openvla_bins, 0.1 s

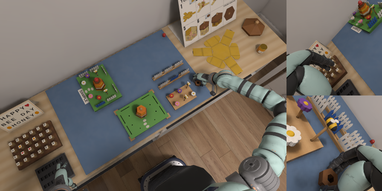R 321 -74 1159, 0 32 95, -76 -61 21, 27, tips 13 20 104, 20 60 105, 6 59 105. L -291 316 787, 0 32 95, 53 80 -28, 81, tips 13 10 103, 18 -89 104, 3 -89 105. Base. Camera 1098, 0 -32 -95

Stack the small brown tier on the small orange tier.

125 124 115 128 128 128 39 128 128 128 128 128 128 128 128 128 128 128 128 128 128 128 255 128 128 128 128 128 128 128 128 128 128 128 128
